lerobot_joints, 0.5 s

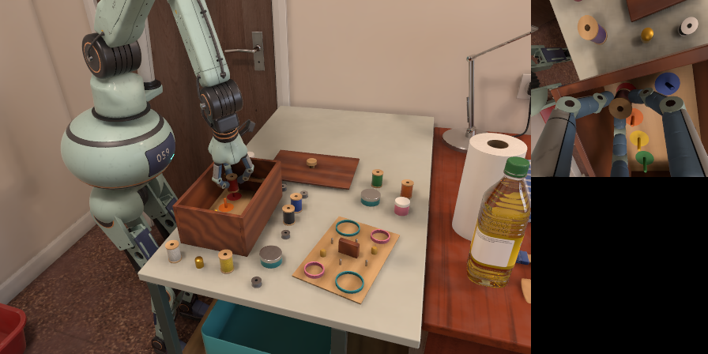R joints 22 35 118 21 36 7, 357 -103 865, -13 24 -96, 66 -70 -26, 25, tips 0 -18 146, 19 11 146, -19 12 146. Torso joints 303. Base. Camera 794 -931 1426, -33 79 -52, 94 34 -7
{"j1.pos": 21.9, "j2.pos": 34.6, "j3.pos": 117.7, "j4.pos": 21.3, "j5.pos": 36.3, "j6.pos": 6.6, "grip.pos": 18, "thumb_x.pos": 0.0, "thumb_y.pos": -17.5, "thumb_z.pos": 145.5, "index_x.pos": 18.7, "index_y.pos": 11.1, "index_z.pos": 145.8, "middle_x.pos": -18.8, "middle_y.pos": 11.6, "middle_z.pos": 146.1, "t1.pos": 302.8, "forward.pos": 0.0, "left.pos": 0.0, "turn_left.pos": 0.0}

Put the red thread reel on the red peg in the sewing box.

{"j1.pos": 21.9, "j2.pos": 34.9, "j3.pos": 117.7, "j4.pos": 21.5, "j5.pos": 35.9, "j6.pos": 6.4, "grip.pos": 7, "thumb_x.pos": 0.0, "thumb_y.pos": -11.5, "thumb_z.pos": 143.5, "index_x.pos": 5.7, "index_y.pos": 7.1, "index_z.pos": 140.8, "middle_x.pos": -6.0, "middle_y.pos": 6.0, "middle_z.pos": 140.8, "t1.pos": 302.8, "forward.pos": -0.2, "left.pos": 0.0, "turn_left.pos": 0.0}
